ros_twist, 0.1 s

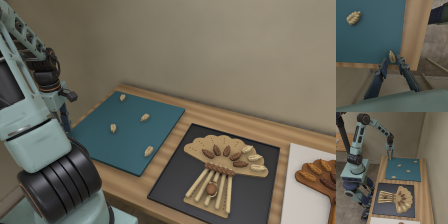R 321 344 66, 0 0 -100, -95 -33 0, 30. Base. Camera -148 -301 674, 72 35 -60, 43 -90 -1

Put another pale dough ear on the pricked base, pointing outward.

twist: {linear: {x: 0.000, y: 0.002, z: -0.070}, angular: {x: 0.00, y: 0.00, z: 0.00}}
gripper: {position: 0.029}
cmd_vel: {linear: {x: 0.000, y: 0.000}, angular: {z: 0.00}}
